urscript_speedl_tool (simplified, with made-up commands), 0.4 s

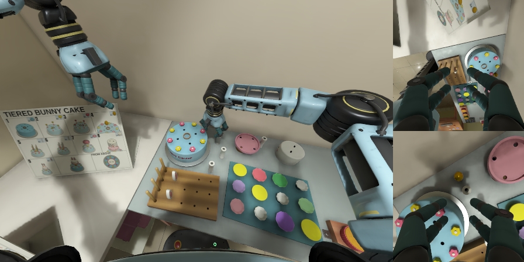R 78 447 402, 8 97 22, 75 9 -65, 40, tips 18 -28 131, 19 28 131, -19 28 131, -19 -28 131. L -236 217 308, 16 98 -8, 45 0 90, 29, tips 19 23 131, 19 -22 131, -19 -22 131, -19 23 131. Base. Camera 579, 0 75 66, 100 0 0

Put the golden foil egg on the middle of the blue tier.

right: speedl(in_tool([0.019, -0.001, 0.013, -0.02, -0.02, 0.71]), a=5)
right: rq_move(163)
right: set_thumb([0.000, 0.000, 0.000])
right: set_index([0.000, 0.000, 0.000])
right: set_middle([0.000, 0.000, 0.000])
right: set_ring([0.000, 0.000, 0.000])
left: speedl(in_tool([0.000, 0.000, 0.000, 0.00, 0.00, 0.00]), a=5)
left: rq_move(188)
left: set_thumb([0.000, 0.000, 0.000])
left: set_index([0.000, 0.000, 0.000])
left: set_middle([0.000, 0.000, 0.000])
left: set_ring([0.000, 0.000, 0.000])
set_base([0.000, 0.000, 0.000])
